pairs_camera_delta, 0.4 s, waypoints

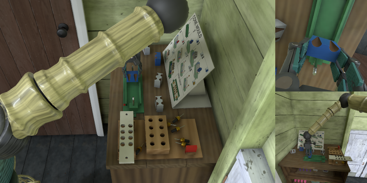R -27 -98 1365, 0 67 74, -100 2 -2, 57. Base. Camera 1852, 0 -67 -74

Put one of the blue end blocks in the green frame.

position x=+2 y=+15 z=+19 grip=-9 | base forward=+0 left=+0 turn_left=+0.0
